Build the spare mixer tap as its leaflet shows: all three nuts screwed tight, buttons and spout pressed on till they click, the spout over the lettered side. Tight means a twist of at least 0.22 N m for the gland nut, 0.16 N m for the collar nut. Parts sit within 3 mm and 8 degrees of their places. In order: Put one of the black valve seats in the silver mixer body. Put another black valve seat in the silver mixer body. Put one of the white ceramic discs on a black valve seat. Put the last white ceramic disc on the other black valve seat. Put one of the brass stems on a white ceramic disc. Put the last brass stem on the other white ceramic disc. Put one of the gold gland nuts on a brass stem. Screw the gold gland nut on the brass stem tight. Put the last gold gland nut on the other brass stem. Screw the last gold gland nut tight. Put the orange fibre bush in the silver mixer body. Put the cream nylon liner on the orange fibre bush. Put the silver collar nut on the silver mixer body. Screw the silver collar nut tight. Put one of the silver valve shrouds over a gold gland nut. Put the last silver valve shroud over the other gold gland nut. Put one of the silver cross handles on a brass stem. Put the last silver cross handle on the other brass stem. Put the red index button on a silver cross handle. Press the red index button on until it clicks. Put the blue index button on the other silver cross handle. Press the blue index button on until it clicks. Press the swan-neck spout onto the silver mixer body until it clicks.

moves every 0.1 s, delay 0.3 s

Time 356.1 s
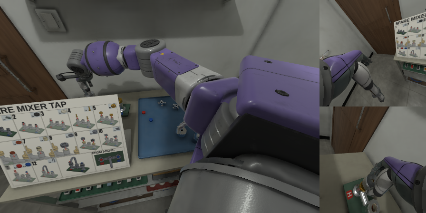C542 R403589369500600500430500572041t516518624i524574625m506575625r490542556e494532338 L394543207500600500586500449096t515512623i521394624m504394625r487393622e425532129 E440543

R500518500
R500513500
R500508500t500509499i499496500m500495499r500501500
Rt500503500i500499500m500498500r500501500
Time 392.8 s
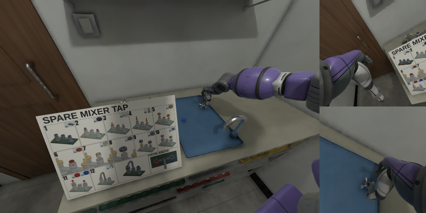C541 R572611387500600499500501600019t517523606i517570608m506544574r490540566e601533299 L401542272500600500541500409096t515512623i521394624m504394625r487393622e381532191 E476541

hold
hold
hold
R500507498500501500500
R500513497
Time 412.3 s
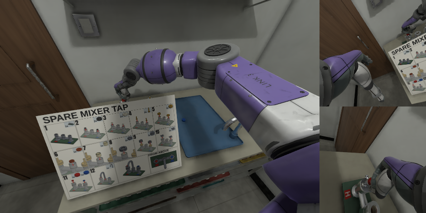C541 R450591369497600506418494557000t517539605i520550606m507544567r490541559e537528322 L401542272500600500541500409096t515512623i521394624m504394625r487393622e381532191 E476541

R540468494499511500500t500492500i499511500m500498504r500499506
R551474493499513500500t500488499i498518500m499499507r500498507
R555479493499513500500t499487502i498516501m499500506r500499506e550480492
R556484493499513500500t500491503m500501505
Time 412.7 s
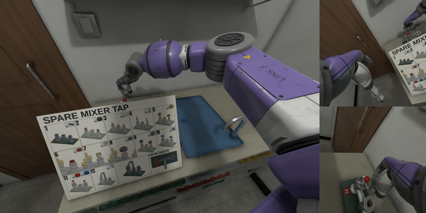C541 R457583367498600505423496563000t518539606i519551607m507544566r490541558e542523321 L401543272500600500541500409096t515512623i521394624m504394625r487393622e381532191 E476541

R556487492499512500500t500496501r500501502
R559494492498512499500
R558498492498512499500
R558505492498513499500e545505480
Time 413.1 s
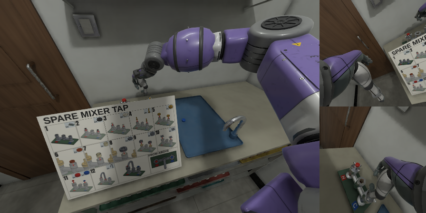C541 R479575365498600505436495577016t517526608i517569608m506543573r490540566e562515318 L401543272500600500541500409096t515512623i521394624m504394625r487393622e381532191 E476541

R557510492499513500500e543508478
R556515492499512500500
R555520493498512500500
R551530493498513499500
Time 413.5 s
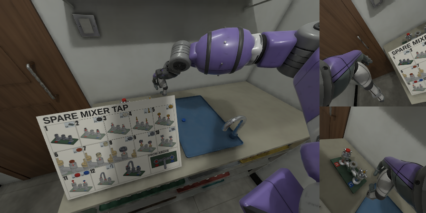C541 R502575361499600503450497587016t517525607i517569608m507544574r490540566e582516311 L401543272500600500541500409096t515512623i521394624m504394625r487393622e381532191 E476541

R545535494499513499500
R537543495499514499500
R529549496499514500500
R519552497499514500500
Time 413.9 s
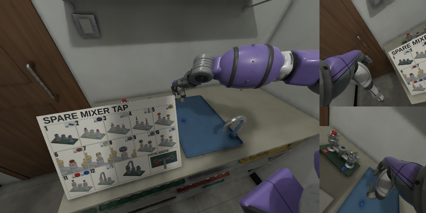C541 R524585358499600502466498594016t517525607i517569608m507544574r490540566e598523302 L401543272500600500541500409096t515512623i521394624m504394625r487393622e381532191 E476541

R512551499499512500500
R505540500499508500500
R502528499500504500500
R500514499500502500500
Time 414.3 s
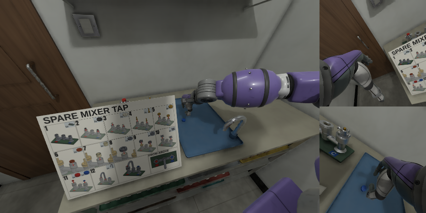C541 R535605357500600500486500599016t517525607i517569608m507544574r490540566e602531298 L401543272500600500541500409096t515512623i521394624m504394625r487393622e381532191 E476541

hold
hold
R500500501
hold
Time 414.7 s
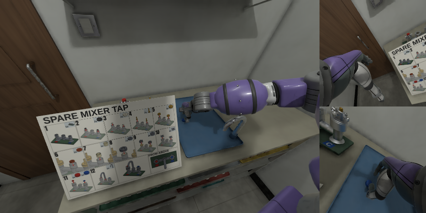C541 R536615357500600500492500600016t517525607i517569608m507544574r490540566e600534301 L401543272500600500541500409096t515512623i521394624m504394625r487393622e381532191 E476541

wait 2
R500507499
R500513500e499509501
R501516500e498509502
R501514500
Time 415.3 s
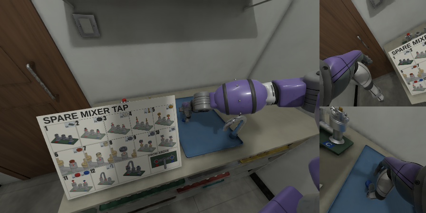C541 R536615357500600500492500600016t517525607i517569608m507544574r490540566e599534301 L401543272500600500541500409096t515512623i521394624m504394625r487393622e381532191 E476541

R500510500
R500507500
R500504500
hold
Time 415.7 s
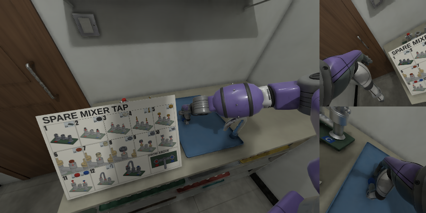C541 R536620356500600499492501600016t517525607i517569608m507544574r490540566e598536302 L401542272500600500541500409096t515512623i521394624m504394625r487393622e381532191 E476541

hold
Rt500503500i500497500
Rt500505500i500495500
hold
Ri500495500
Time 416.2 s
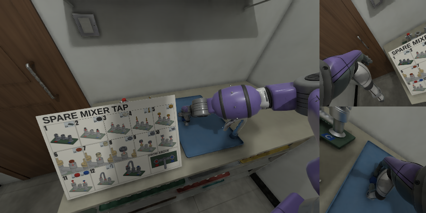C541 R536622357500600500492500600016t517525607i517569608m507544574r490540566e598537302 L401542272500600500541500409096t515512623i521394624m504394625r487393622e381532191 E476541

Ri500495500
Rt500498499i500499499
Rt500501498i500498498m500500498r500500498
Rm500500497r500500497
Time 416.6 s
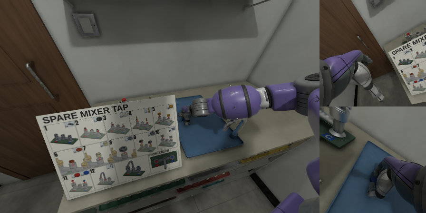C541 R536622357500600500492500600009t517530607i518564608m507544574r490540566e598537302 L401542272500600500541500409096t515512623i521394624m504394625r487393622e381532191 E476541

Rt500504499i500497499m500500497r500500497
Rm500500497r500500497
Rm500500497r500500497
Rt501503499i501496499m500500497r500500497
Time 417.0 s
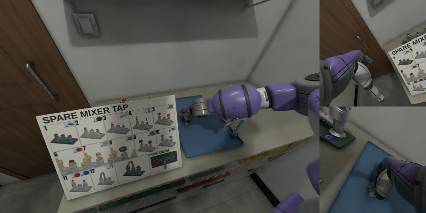C541 R536622357500600500492500600009t517529606i518563607m507544572r490540565e598537302 L401542272500600500541500409096t515512623i521394624m504394625r487393622e381532191 E476541

Rm500500497r500500497
R500499500m500500497r500501498
R500496500
R499490501
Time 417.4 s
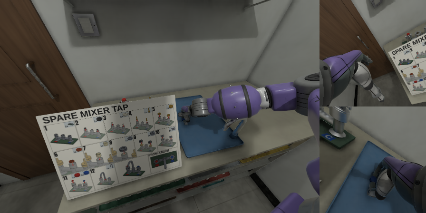C541 R536622357500600500492500600008t517530606i518563607m507544568r490541561e598537302 L401542272500600500541500409096t515512623i521394624m504394625r487393622e381532191 E476541

R497478506500498500500
R494469514500495500500
R487467528500492500500
R479471537500491500500
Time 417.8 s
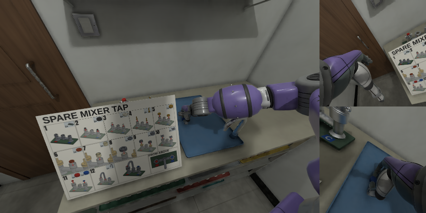C541 R536620357500600500492500600008t518531606i518563608m507544566r490541559e598537302 L401542272500600500541500409096t515512623i521394624m504394625r487393622e381532191 E476541

R467472535500490500500e473485521
R457471526500490500500e467484523
R451470515501490499500e466485521
R449471506501490500500e469488517
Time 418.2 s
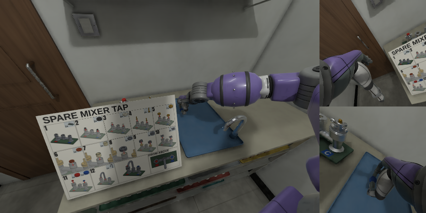C541 R531608367500600500482500598008t518531606i518563608m507544566r490541559e595533305 L401542272500600500541500409096t515512623i521394624m504394625r487393622e381532191 E476541

R448471501501489500500e468487515
R449474499500490500500e468488513
R447478498500489500500e464489513
R450486498500489500500e465493511
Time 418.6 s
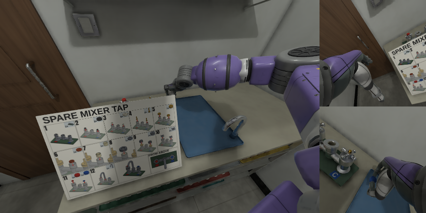C541 R512596374500600500468500595008t518531606i518563608m507544566r490541559e582527313 L401542272500600500541500409096t515512623i521394624m504394625r487393622e381532191 E476541

R465498499501492501500
R483510499500496501500
R496512500
hold
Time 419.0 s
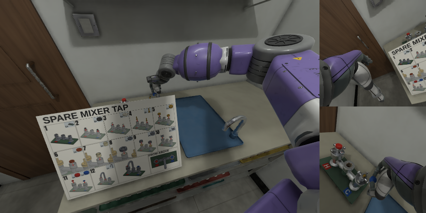C541 R491587373500600500454500589008t518531606i518563608m507544566r490541559e568522318 L401543272500600500541500409096t515512623i521394624m504394625r487393622e381532191 E476541

R501501500
hold
R500501500
hold
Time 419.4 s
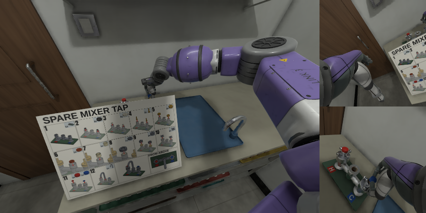C541 R486590373500600500451500587008t518531606i518563608m507544566r490541559e564524319 L401543272500600500541500409096t515512623i521394624m504394625r487393622e381532191 E476541

R500500500
hold
hold
hold
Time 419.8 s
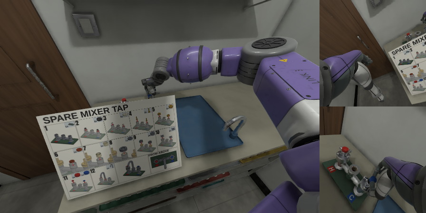C541 R486591373500600500451500587008t518531606i518563608m507544566r490541559e565524319 L401543272500600500541500409096t515512623i521394624m504394625r487393622e381532191 E476541

R500501501t500504499i501494497m500501499r500501499
R500503501t500505498i501492496r500501498
R500505501t500506498m500501498
R500506500
R500506500r500501499
R500505500t500505498i501494497
R500503500t500502499i500498499r500499500
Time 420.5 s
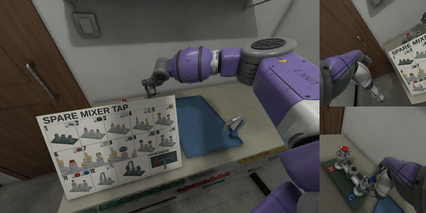C541 R486592373500600500451500587008t518531606i518562608m507545564r490542557e564525320 L401543272500600500541500409096t515512623i521394624m504394625r487393622e381532191 E476541

Rt500499500i500501500r500499501
Rt500498500i500501500
Rt500497500i500502500
Rt500497501i500502500
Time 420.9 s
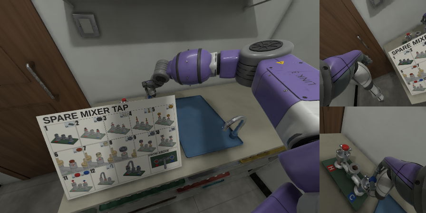C541 R486593373500600500451500587008t518530606i518562607m507545563r490543556e564526320 L401543272500600500541500409096t515512623i521394624m504394625r487393622e381532191 E476541

Rt500496500i500504500
Rt499498500i499503500m500499504r500499503
Rm500499507r500499505
Rm500499507r500499506
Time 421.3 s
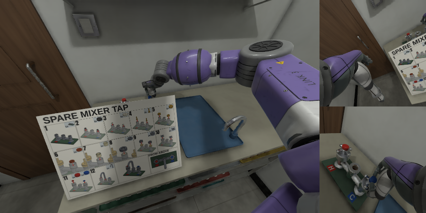C541 R486594373500600500451500587013t518527607i518565608m507545563r490542557e564526320 L401543272500600500541500409096t515512623i521394624m504394625r487393622e381532191 E476541

R500499500m499500506r500499505
R500496500
R500492500m500500502r500500502
R500491500m500500501
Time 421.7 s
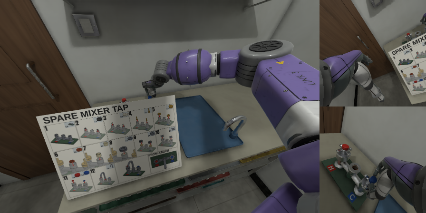C541 R486594373500600500451500587015t517525607i517568608m507544570r490541562e564526320 L401543272500600500541500409096t515512623i521394624m504394625r487393622e381532191 E476541

R500492500m500500501r500500501
hold
hold
R500500500
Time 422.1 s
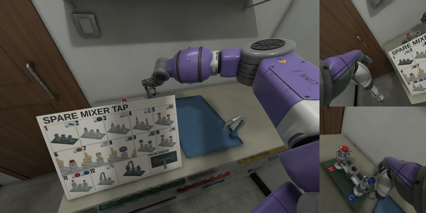C541 R486591373499600500451500587015t517525607i517568608m506544573r490541565e565525319 L401543272500600500541500409096t515512623i521394624m504394625r487393622e381532191 E476541

Rt501505500i501495500
hold
Ri500495500
Rt500502500i500495500
Ri501495500
